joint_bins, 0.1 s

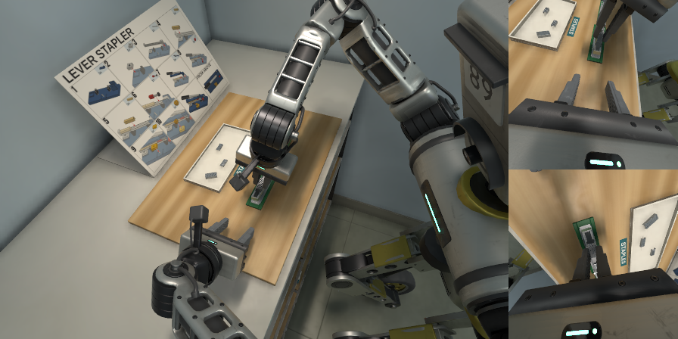R joints 135 27 -120 108 -65 82 2, 408 -133 56, 13 -20 -97, 90 -38 20, 12. L joints 115 22 -126 78 -2 62 -94, 457 -18 47, -31 -76 -57, -92 38 0, 48. Torso joints 227. Base. Camera 377 280 607, 7 -63 -78, -100 -3 -6

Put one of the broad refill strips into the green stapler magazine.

128 128 128 128 128 128 128 19 128 128 128 128 128 128 128 111 128 128 128 128
